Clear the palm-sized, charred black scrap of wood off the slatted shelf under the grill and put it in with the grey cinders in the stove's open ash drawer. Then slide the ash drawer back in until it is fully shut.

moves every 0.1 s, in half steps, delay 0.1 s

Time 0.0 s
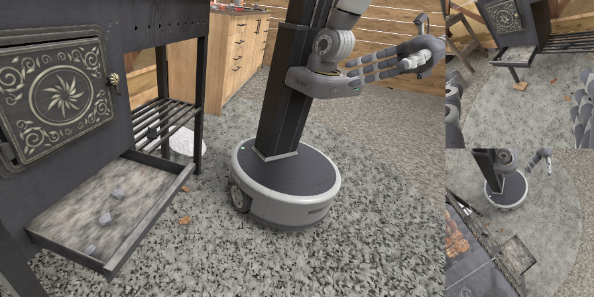C533 R611533409408535481494536593152t500408676i530590678m500590678r470590678e629436470

hold
Ri500503499r500503499
Ri500513494r500513494
Ri500520490r500520490
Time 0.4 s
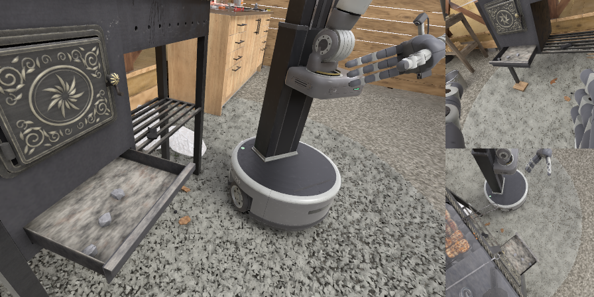C533 R611533409408535481494536593152t500408676i530595677m500590678r470595677e629436470

Ri500527483r500527483
Ri500521485r500521485
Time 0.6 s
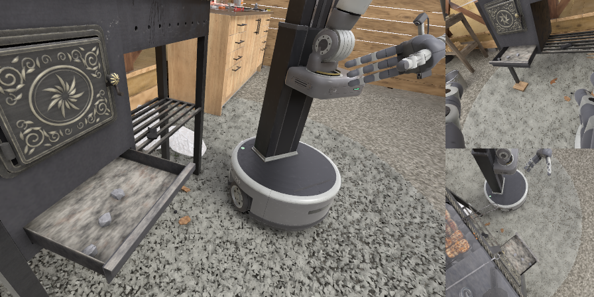C533 R611533409408535481494536593152t500407676i530610668m500590678r470610668e629436470

Ri500513489r500513489
Ri500507494r500507494
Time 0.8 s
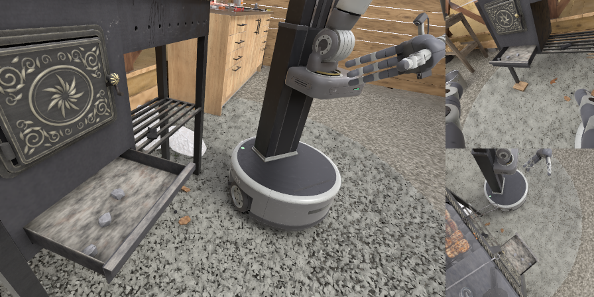C533 R611533409408535481494536593152t500407676i530621660m500590678r470621660e629436470

hold
hold
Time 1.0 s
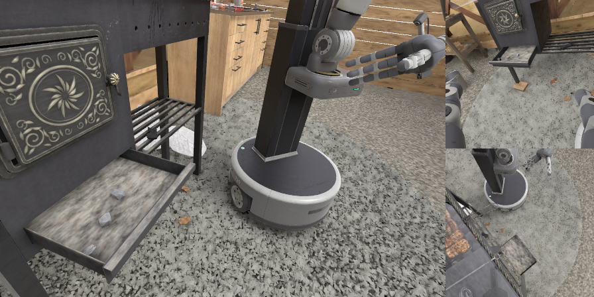C533 R611533409408535481494536593152t500407676i530625657m500590678r470625657e629436470

hold
R497504498
R494508494
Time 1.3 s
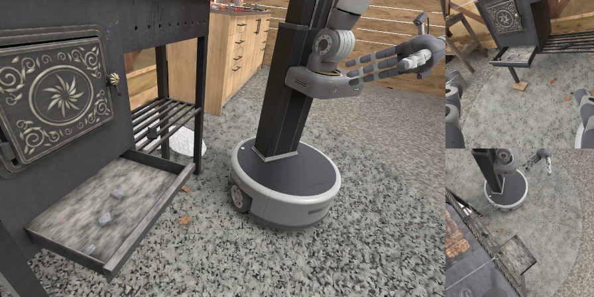C533 R610533409408535481494536593152t500407676i530625657m500590678r470625657e629436470

R492514490503500499500
R488520485504500498500
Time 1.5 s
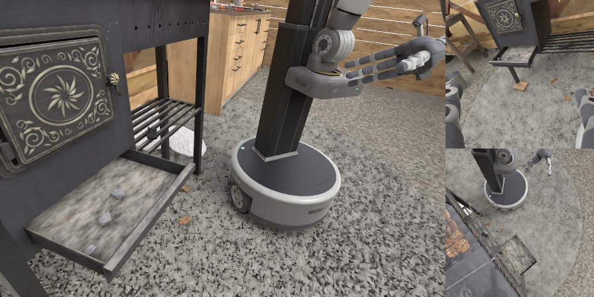C533 R610535408408535481494535593152t500407676i530625657m500590678r470625657e629436469

R484524483502500497500
R481530481503500495500
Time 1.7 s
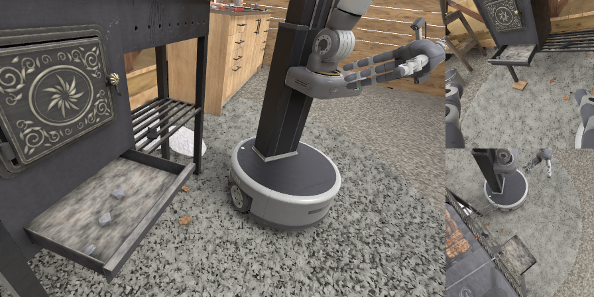C533 R608537406409536482495534594152t500407676i530625657m500590678r470625657e630437466

R476536478505500496500e510508480
R473542476505500496500e515510476
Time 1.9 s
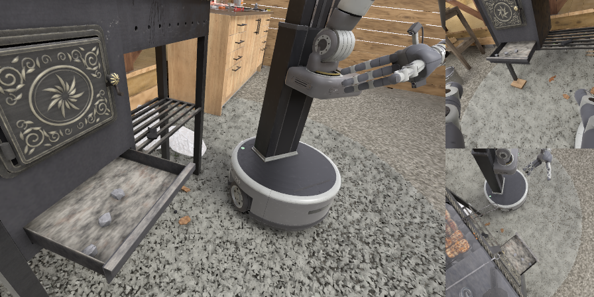C533 R605541403409538483496533594152t500407676i530625657m500590678r470625657e631438464

R469548478504500493500e512510472
R464552478505500491500e509510470
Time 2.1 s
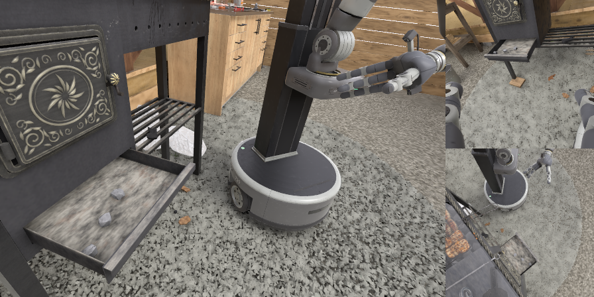C533 R602547401410540484497531595152t500407676i530625657m500590678r470625657e632439460

R460556480505502491500e508514468
R458560481504502490500e508516465
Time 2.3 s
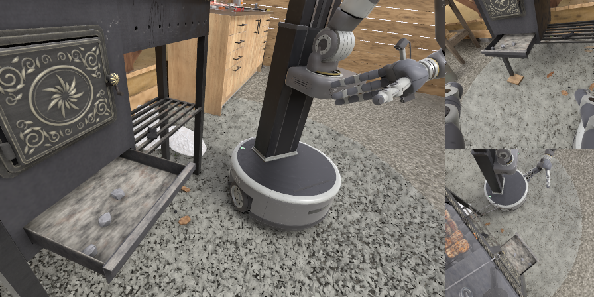C533 R597553399411543485498529596152t500407676i530625657m500590678r470625657e634441456

R451564484505504489500e509518463
R446568488505504489500e510520461
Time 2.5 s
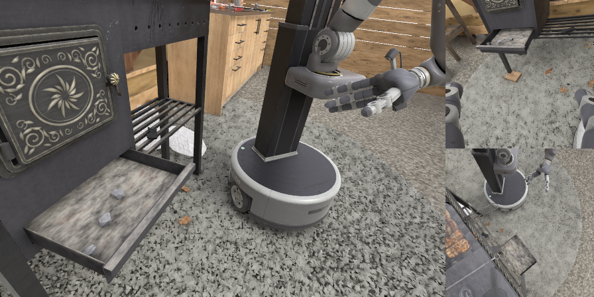C533 R592560397412546488501528596152t500407676i530625657m500590678r470625657e635443451

R445570490503504488500e508522460
R442570495502506485500e506522459
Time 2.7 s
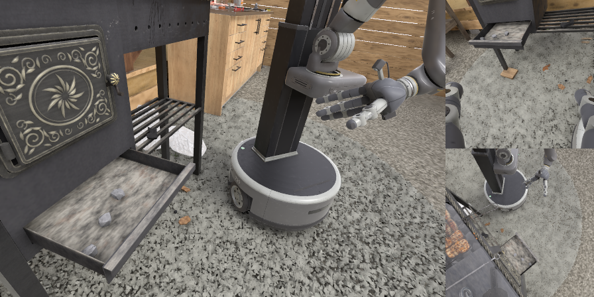C533 R586569396414550490504527596152t500407676i530625657m500590678r470625657e636446446

R441570501502508485500e506524459
R437570506502508485500e507528458
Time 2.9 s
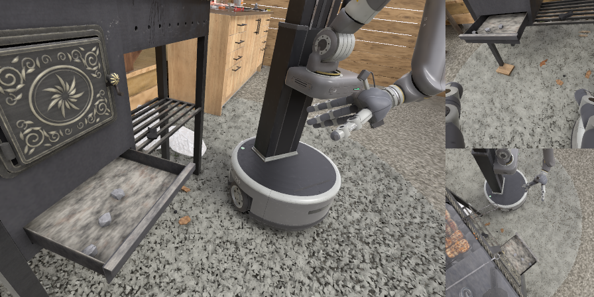C533 R579577396416554493509525596152t500407676i530625657m500590678r470625657e637449441

R434568511500508486500e506530459
R434564516498510485500e505530458
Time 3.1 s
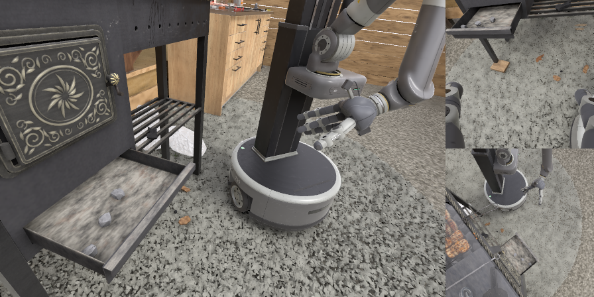C533 R572584397419558496513525596152t500407676i530625657m500590678r470625657e638453436

R434560520498512485500e503532457
R434556523498512485500e502534459
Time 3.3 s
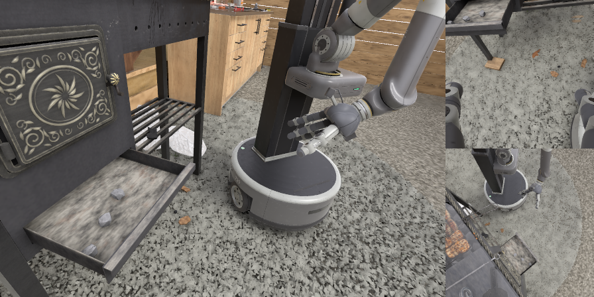C533 R564591399422563500519525595152t500407676i530625657m500590678r470625657e639457431

R435552526497512486500e503538462
R435546528496512488500e503538462
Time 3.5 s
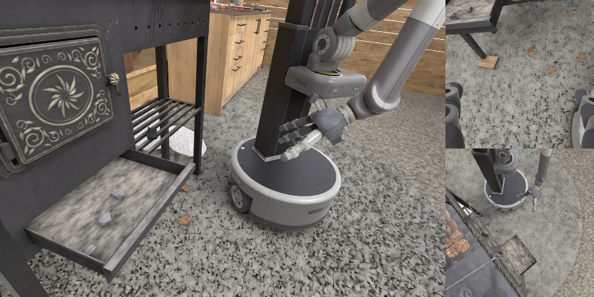C533 R557598402425566503525525593152t500407676i530625657m500590678r470625657e640462426

R437540529494512487500e500538462
R439534530494512487500e499538464
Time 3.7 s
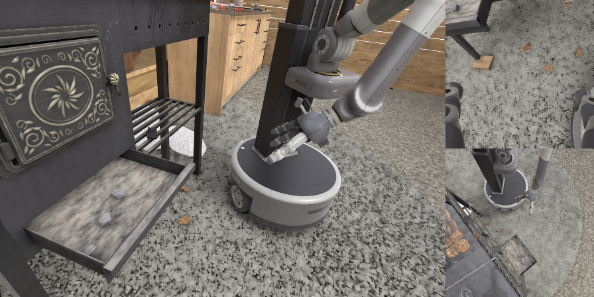C533 R550602405429570505531526592152t500407676i530625657m500590678r470625657e640466422

R441528531493512489500e499540467
R445522532492512490500e500540469
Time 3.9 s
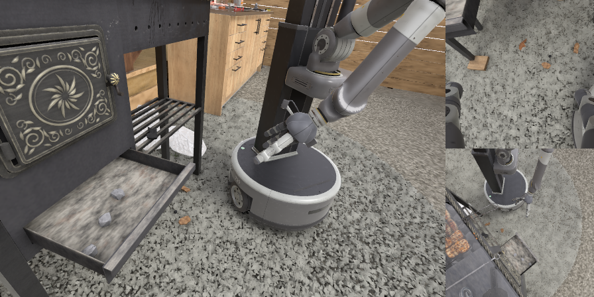C533 R543606409432573506537527589152t500407676i530625657m500590678r470625657e640471418

R447516533494512491500e500540469
R451512531494512491500e499540471
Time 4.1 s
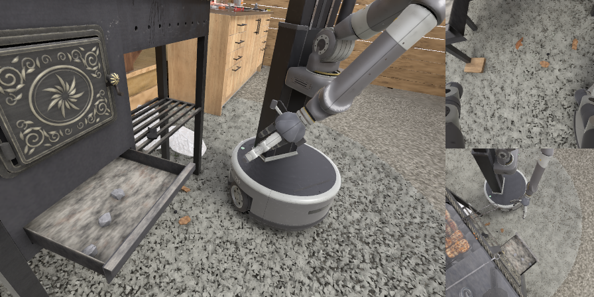C533 R538608412435575508542528586152t500407676i530625657m500590678r470625657e640475414

R454508528493510493500e498538473
R458502526493510493500e499538476
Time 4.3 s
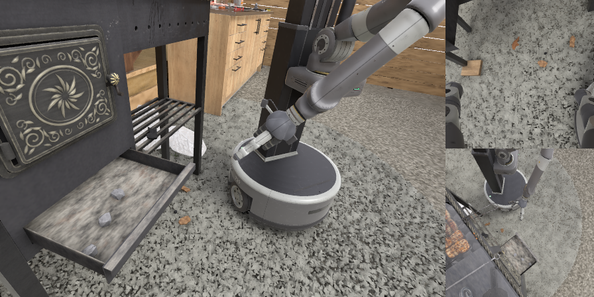C533 R532609416437577508547529584152t500407676i530625657m500590678r470625657e639480411

R459498524493508493500e498536477
R463498526493508493500e499538478
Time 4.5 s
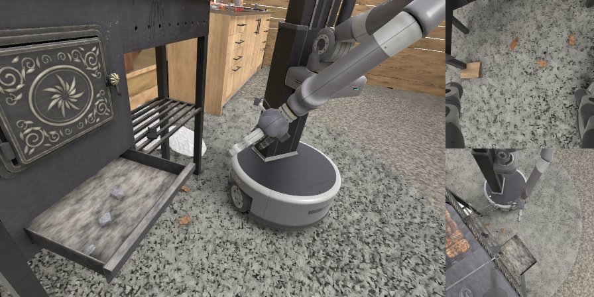C533 R528609418440579508550530581152t500407676i530625657m500590678r470625657e639483409

R467496522493508496500e500536481
R473492516495508497500e501530484
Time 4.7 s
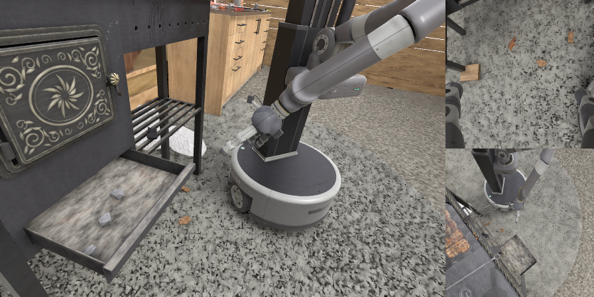C533 R524609421441581508553531579152t500407676i530625657m500590678r470625657e638487407

R476492516495506497500e500528486
R479492515495504497500e498526487
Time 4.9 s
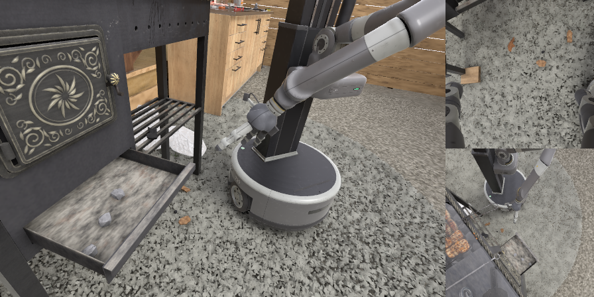C533 R522608422443582508556532577152t500407676i530625657m500590678r470625657e638490405

R483492513495504497500e499524490
R485492509497504498500e501520491
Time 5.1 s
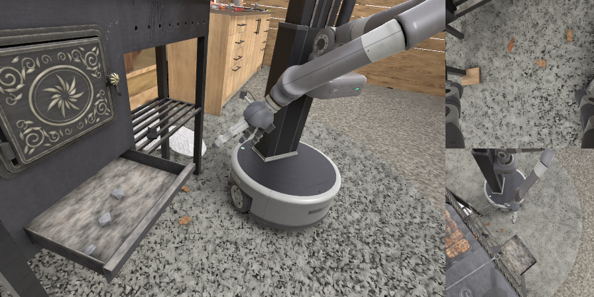C533 R520607424444583507557533575152t500407676i530625657m500590678r470625657e638493404

R489492507498502499500e501514494
R491494506498502499500e499512494
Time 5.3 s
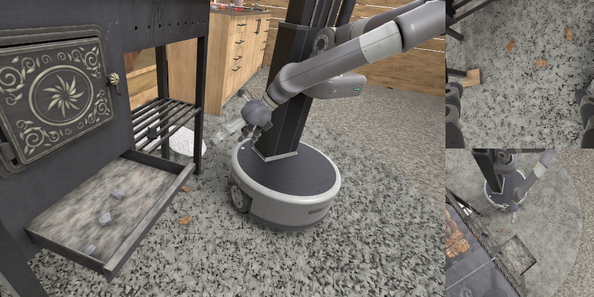C533 R519606425445583507558533575152t500407676i530625657m500590678r470625657e638495403

R492496505e498510496
Re499506497
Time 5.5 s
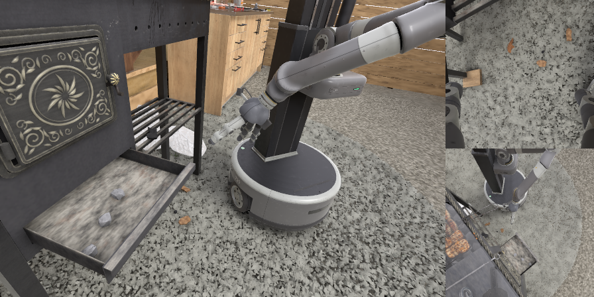C533 R518606425445583507559533574152t500407676i530625657m500590678r470625657e638496403

hold
hold
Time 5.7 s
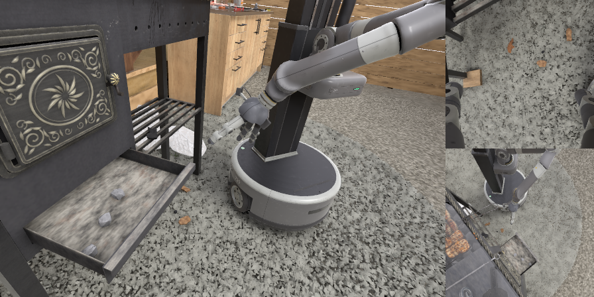C533 R518606425445583507559533574152t500407676i530625657m500590678r470625657e638496403

hold
R478500510501504498500t500502500m500498500
R452502520505508496500t500511500m500489500
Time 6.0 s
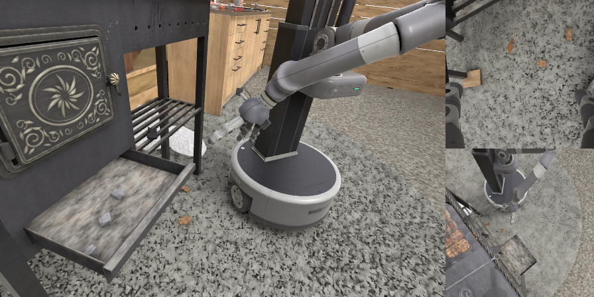C533 R517606425445583507559533574152t500407676i530625657m500590678r470625657e635496402

R441504523505510496500t500512500m500488500
R444504522505510496500t500510499m500490499
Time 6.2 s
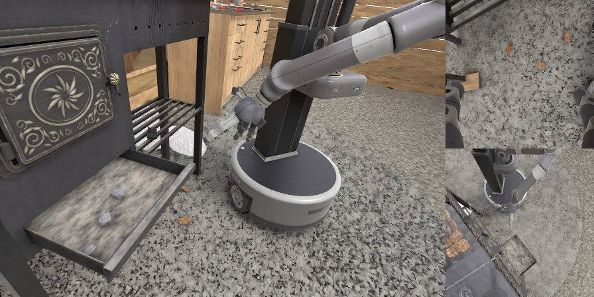C533 R511606428447584511562530572144t500414677i530625657m500582679r470625657e628496400

R444504522507510497500t500508499m500490499e442520488
R444504522507510497500t500507500m500489500e446526488
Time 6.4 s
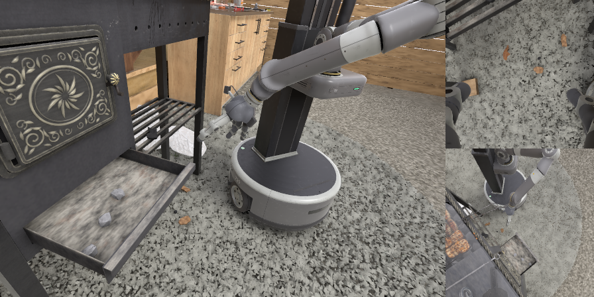C533 R505606431449585514566528570132t500420676i530625657m500576678r470625657e621498399

R444502522505510496500t500507500m500488500e446530488
R444502522505510496500t500507500m500488500e445532490
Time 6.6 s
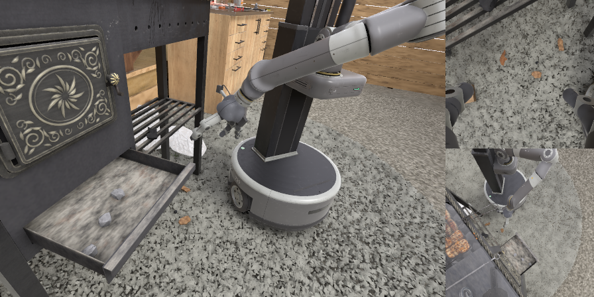C533 R499607433450585518569525568121t500425676i530625657m500569678r470625657e615501398

R444504522507508497500t500507500m500488500e446532492
R445504520507508497500t500508499m500488500
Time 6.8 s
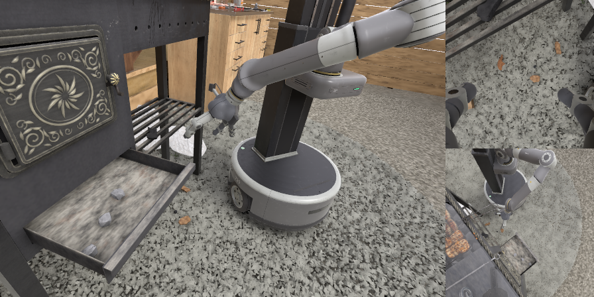C533 R492607436453585522572522566109t500429676i530625657m500561678r470625657e609505397

R444504522505510496500t500508499m500488500
R444502522504510498500t500509500m500488496
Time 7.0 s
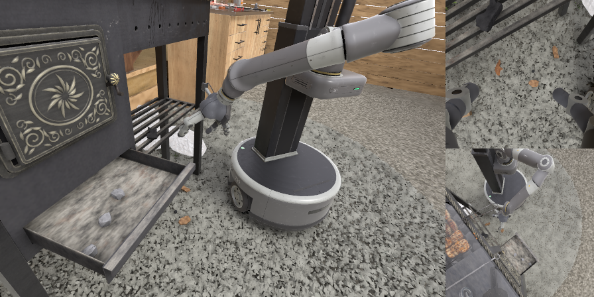C533 R486608438455585526574520564097t500433676i530625657m500554678r470625657e602508397

R444502522507510497500t500509500m500488490
R442504521507510497500t500510500m500493492
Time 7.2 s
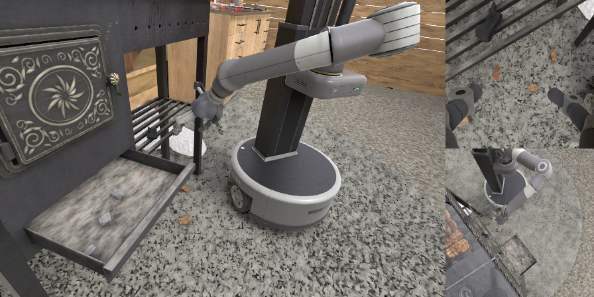C533 R480608441457585529577518561084t500438676i530625657m500545676r470625657e596512397

R442504521507510497500t500510500m500495493
R444502522507512497500t500510500m500497494
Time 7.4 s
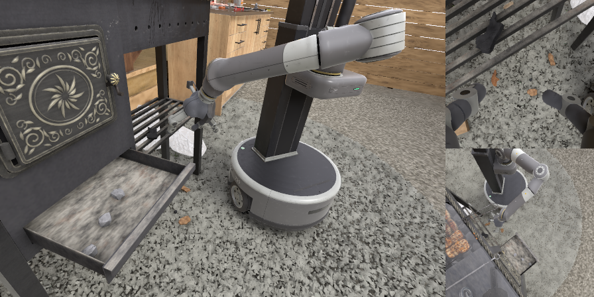C533 R474609443460585534580514559073t500443676i530625657m500540669r470625657e589516398

R442502521507512497500t500512492
R442504521507512497500t500512488
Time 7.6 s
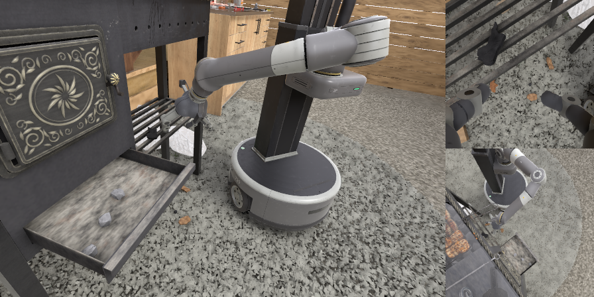C533 R467609446463585538583512555065t500449676i530625657m500537665r470625657e582519399

R442504521508512495500t500510491m500497498
R443502519508512495500t500507502i500495504m500488496r500495504
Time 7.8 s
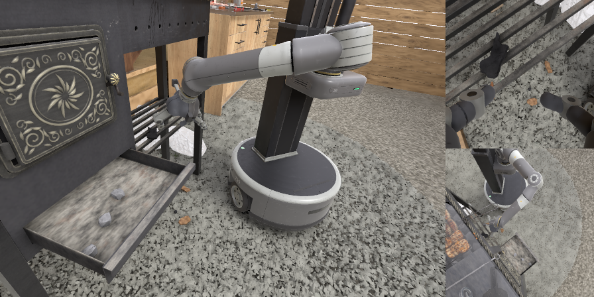C533 R461609448466584542585509551056t500458668i530625657m500537664r470625657e575523402

R442502521508512495500t500499500i500500501m500501500r500500501
R443502519508512495500t500501496m500501501
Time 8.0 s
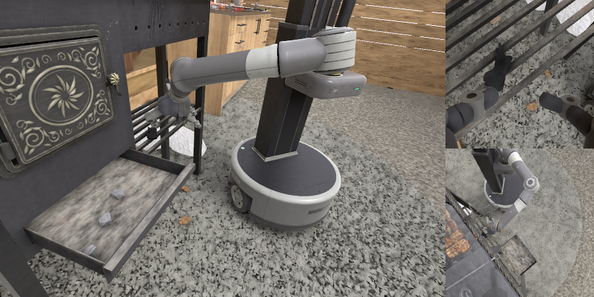C533 R455610450470584546588505547046t500461668i530623658m500531662r470623658e567526405

R449502518505510496500t500499494m500506502
R457500516504508498500
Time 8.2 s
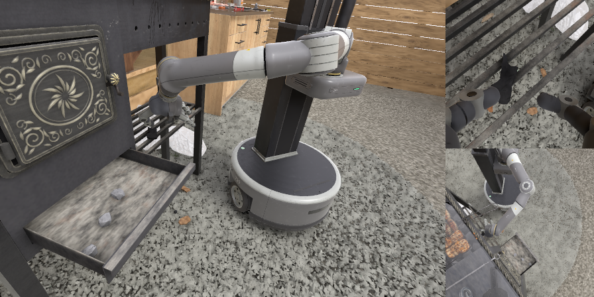C533 R449610453475583550590502543049t500462665i530624658m500534663r470624658e560529410

R476500509503506499500t500499498
R492500502
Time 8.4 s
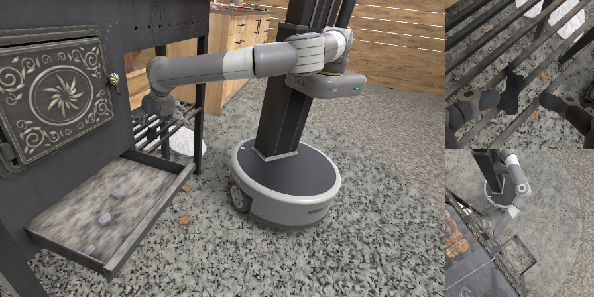C533 R445610454477582552592500540051t500461662i530624657m500536664r470624657e556530413

hold
hold
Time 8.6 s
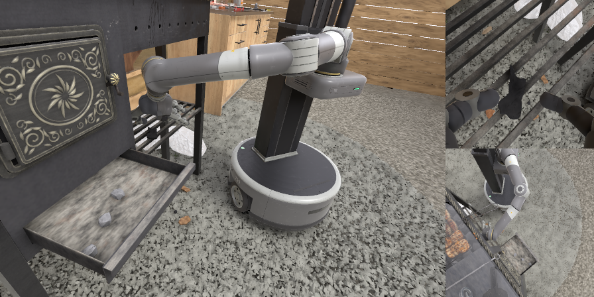C533 R444610454477582552592500540051t500461662i530624657m500536664r470624657e556530413

R492514505
R486528510
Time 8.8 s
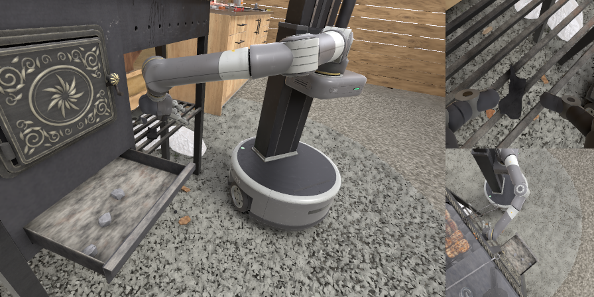C533 R444610454477582552592500540051t500461662i530624657m500536664r470624657e555531413

R483538516500498500500
R485538512
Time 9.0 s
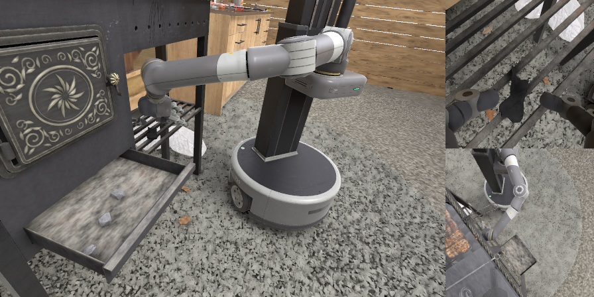C533 R442614456477582552592500540051t500461662i530624657m500536664r470624657e553533415

R491538506
R496534502
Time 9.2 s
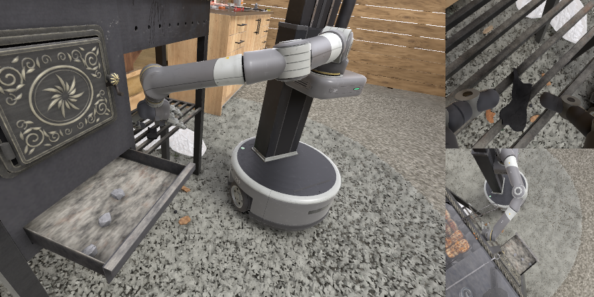C533 R441618457477582552591500540051t500461662i530624657m500536664r470624657e552536416

R500526500
R500520500
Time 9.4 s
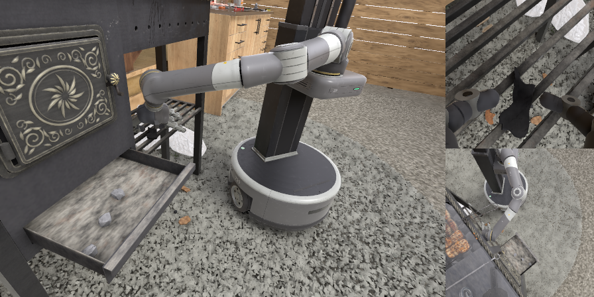C533 R440622457477582552591500541051t500461662i530624657m500536664r470624657e551538417

hold
R500502500
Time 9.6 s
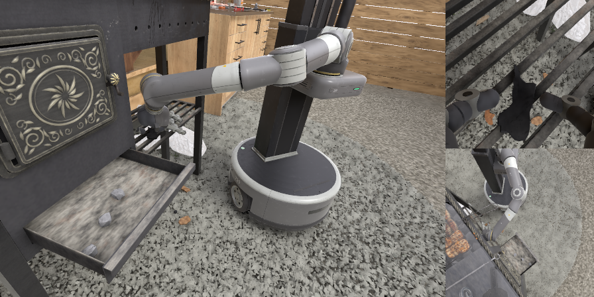C533 R440624457477582552591500541051t500461662i530624657m500536664r470624657e551539417

hold
hold
Rt500508496m500492496
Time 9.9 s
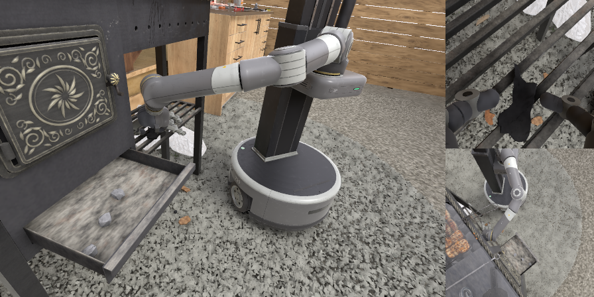C533 R440624457477582552591500541051t500461662i530624657m500536664r470624657e551539417

Rt500512496m500489496
Rm500490497
